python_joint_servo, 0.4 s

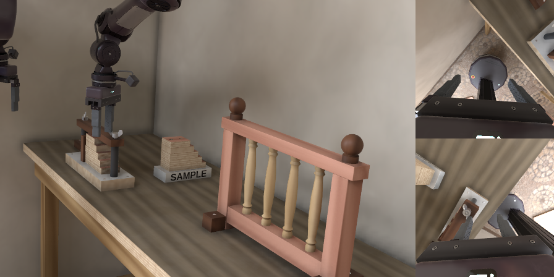R joints 82 66 -112 128 -69 -20 46, 306 -243 169, -1 0 -100, -97 -24 1, 55. L joints -32 1 -12 136 -18 -106 42, 271 143 180, 0 0 -100, 24 -97 0, 110. Torso joints 859. Base. Camera -825 -1274 540, 83 51 -24, 54 -84 7
right.servo_j([1.439, 1.149, -1.954, 2.240, -1.199, -0.343, 0.795])
right.gripper.move(0.055)
left.servo_j([-0.552, 0.025, -0.208, 2.380, -0.312, -1.842, 0.731])
left.gripper.move(0.110)
torso.move(0.859)
base.move(0.000, 0.000, 0.000)

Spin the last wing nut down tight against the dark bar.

right.servo_j([1.460, 1.139, -1.940, 2.140, -1.195, -0.282, 0.537])
right.gripper.move(0.056)
left.servo_j([-0.550, 0.025, -0.210, 2.378, -0.312, -1.844, 0.733])
